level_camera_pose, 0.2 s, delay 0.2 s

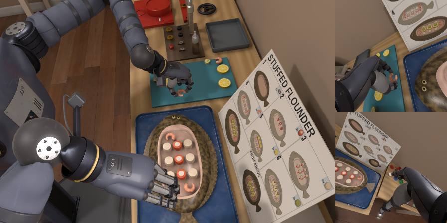R -107 513 226, 0 100 0, 100 0 0, 96, tips 15 -12 123, 21 106 124, 4 106 125, -13 107 122, -28 104 102. L -36 750 683, 0 100 0, -93 0 -36, 16, tips 15 -25 124, 15 -67 125, 7 -44 64, -10 -41 57, -21 -41 52. Base. Camera 824, -9 78 62, 99 11 0
R473628307500600500600500500096t500500500i500500500m500500500r500500500l500500500 L491688421500600500407500464016t500500500i500500500m500500500r500500500l500500500 B500500500

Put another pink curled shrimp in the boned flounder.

L490684403500600500400500503001t501489497i502510497m500499499r499499499l500500499
